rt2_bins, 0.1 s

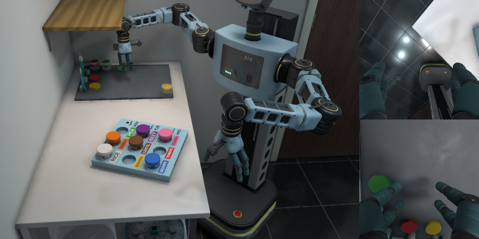R 235 -600 900, 1 1 -100, 48 88 1, 56, tips 19 -36 131, 19 36 131, -19 36 131, -19 -36 131. L 532 237 949, 0 0 -100, 0 -100 0, 112, tips 19 66 131, 19 -66 131, -19 -66 131, -19 66 131. Base. Camera 1218 635 1676, -61 -53 -58, -67 74 2

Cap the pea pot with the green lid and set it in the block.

0 120 112 128 128 128 124 127 128 128 128 128 128 128 128 128 128 128 128 128 128 128 128 128 128 128 0 128 128 128 128 128 128 128 128 128 128 128 128 128 128 128
